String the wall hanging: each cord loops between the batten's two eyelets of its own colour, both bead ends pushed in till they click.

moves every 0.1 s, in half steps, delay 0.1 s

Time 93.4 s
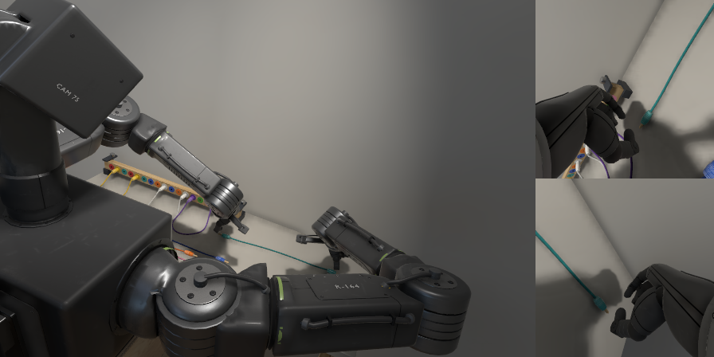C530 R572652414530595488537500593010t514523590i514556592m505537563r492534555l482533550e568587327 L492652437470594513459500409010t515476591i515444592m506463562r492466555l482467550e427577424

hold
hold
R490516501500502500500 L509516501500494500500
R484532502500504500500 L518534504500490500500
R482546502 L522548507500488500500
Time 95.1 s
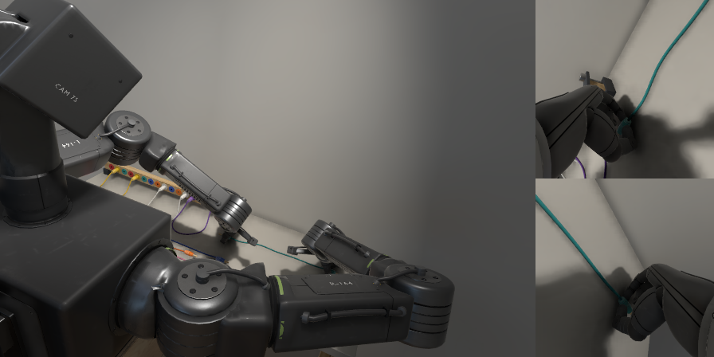C530 R570663415531594487539500592002t515528589i516548590m505537560r492534553l482533548e567591332 L496663438469595511467500406001t515471589i516452590m506463560r492466553l482467548e434586421

R492470490r500500498 L498474494t501494498i501506498m500500497r499500498l500500498e499476498
R484450478m500500497r500500498l500500498e503478473 L498452488r500500498l500500498e502454495
R477434464t500503499i500497499r500500498l500500498 L498436482t500497499i500503499m500500497r500500498e504440492
R474432456t500502499m500500498r500500498 L496432478t500498499i500502499r500499498l500500498e503438490
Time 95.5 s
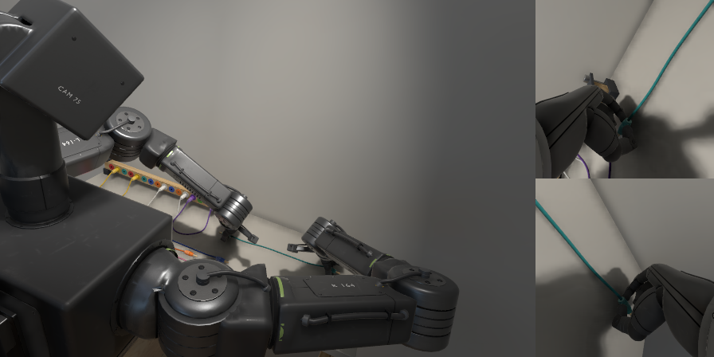C530 R569659414530594487539500592001t515528590i516547591m506537557r492534551l483534546e568590330 L496659437469595511467500406001t515471590i516452591m506463557r492466551l482467546e434583421

R475440458t500503499m500500498r500501498 L497440480m500499499l500499499e502444489
R482460473t500504499i501496498l500501499 L497460486e503462490
Rt500505498i501495497m500501498
Rt501504499i501496498r500501499l500501499
